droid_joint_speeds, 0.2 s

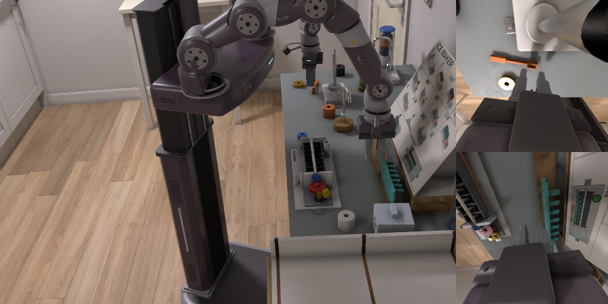R joints -15 59 8 86 1 28 -96, 493 -72 114, -2 0 -100, 94 35 -2, 20. L joints 69 35 56 90 -29 0 -31, 162 452 52, 0 0 -100, 16 -99 0, 24. Torso joints 889. Base. Camera 694 -1330 993, -38 74 -55, 91 39 -11

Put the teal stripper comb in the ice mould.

[0.10, 0.41, -0.21, -0.65, -0.01, 0.41, -0.09, 0.78, 0.01, 0.00, 0.00, 0.00, 0.00, 0.00, 0.00, 0.75, 0.000, 0.000, 0.000, 0.00]
